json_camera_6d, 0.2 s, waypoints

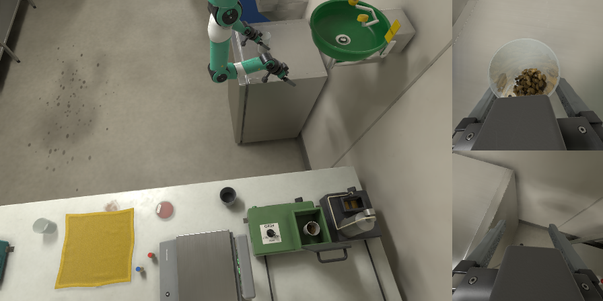R 346 -391 1415, 64 12 76, 33 85 -41, 80. L 259 -705 1732, 62 7 78, 41 82 -40, 80. Base. Camera 1273, 0 -43 -90
{"right": {"position": [0.346, -0.391, 1.415], "rotation": [0.695, -0.512, -0.504, 0.327, 0.850, -0.413], "gripper": 0.080}, "left": {"position": [0.259, -0.705, 1.732], "rotation": [0.666, -0.568, -0.483, 0.410, 0.820, -0.400], "gripper": 0.080}, "base": [0.000, 0.000, 0.000]}

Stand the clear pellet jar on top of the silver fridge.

{"right": {"position": [0.347, -0.391, 1.415], "rotation": [0.695, -0.512, -0.504, 0.327, 0.850, -0.414], "gripper": 0.080}, "left": {"position": [0.259, -0.706, 1.733], "rotation": [0.666, -0.568, -0.484, 0.409, 0.821, -0.399], "gripper": 0.080}, "base": [0.000, 0.000, 0.000]}
